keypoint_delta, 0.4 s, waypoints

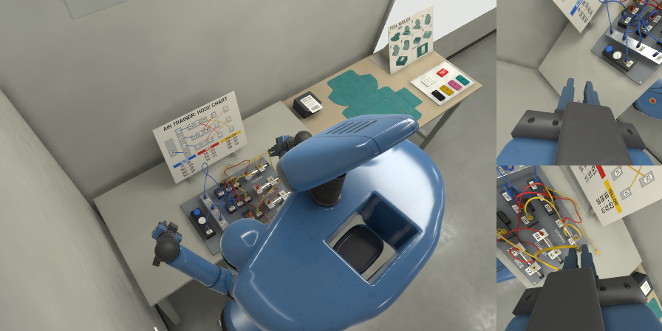R 157 1339 912, -48 83 28, -17 -40 90, 11. L -260 1280 523, -18 74 65, 81 49 -33, 22. Base. Camera 1586, 3 85 53, 100 -4 0

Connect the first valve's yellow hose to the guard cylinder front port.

R538632519463477426470502410 L500500501 B500500500
